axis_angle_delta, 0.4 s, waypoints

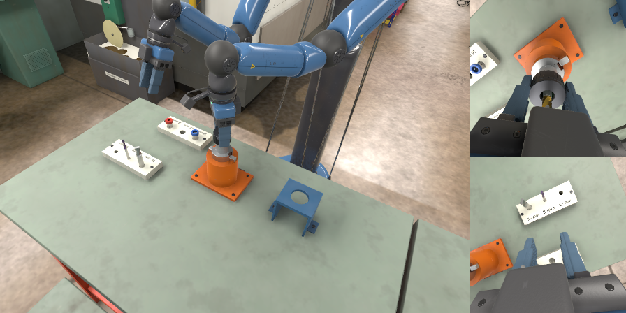R 634 -309 237, 43 -7 -90, -16 -99 0, 38. L 625 -44 181, 0 0 -100, 66 75 0, 49. Base. Camera 1095 318 694, -59 -40 -71, -59 81 3

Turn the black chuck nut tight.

right position: 0.0 0.0 0.0; rotation: 0.26 0.18 0.95 0.1
left position: 0.0 0.0 0.0; rotation: 0.00 0.00 -1.00 47.2; gripper: 3.9
base: 0.0 0.0 0.0
